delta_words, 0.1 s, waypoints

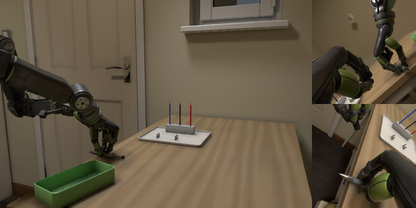R -180 302 859, -1 100 0, 50 0 87, 6, tips 13 34 124, 22 55 125, 4 55 124, -11 43 56, -22 42 51. L -227 239 973, 66 64 -39, -47 76 46, 5, tips 15 -34 124, 24 -52 125, 7 -57 125, -10 -42 59, -22 -41 53. Base. Camera 317, 0 17 99, 100 2 0

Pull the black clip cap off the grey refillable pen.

R down 10 tipaway 0 close 6t506531486i499484493m501488494r501501501l500500500 L right 50 up 14 near 12 tipaway 11 cw 5 tipleft 15 close 5t500490497i499502499m499506497r500499498l500499498 B500500500
